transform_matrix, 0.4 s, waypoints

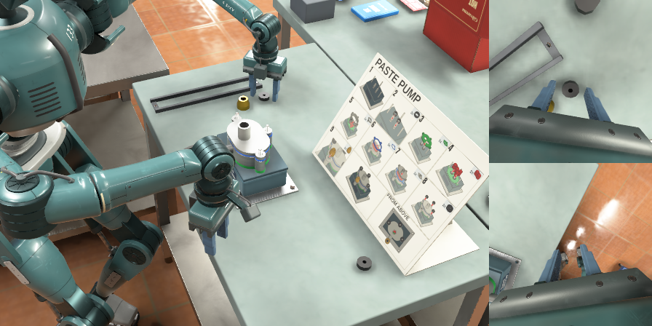R 537 -141 143, 0 0 -100, -7 -100 0, 37. L 392 493 19, 0 0 -100, 100 1 0, 55. Base. Camera 879 -829 1044, -28 68 -68, 92 38 0
right matrix: 0.998 -0.069 0.003 0.537 -0.069 -0.998 -0.003 -0.141 0.004 0.003 -1.000 0.143; gripper: 0.037
left matrix: -0.007 1.000 0.003 0.392 1.000 0.007 -0.003 0.493 -0.003 0.003 -1.000 0.019; gripper: 0.055
base: 0.000 0.000 0.000

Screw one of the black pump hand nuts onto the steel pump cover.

right matrix: 0.998 -0.069 0.004 0.537 -0.069 -0.998 -0.003 -0.141 0.004 0.003 -1.000 0.143
left matrix: -0.009 1.000 0.004 0.391 1.000 0.009 -0.003 0.492 -0.003 0.004 -1.000 0.010; gripper: 0.015
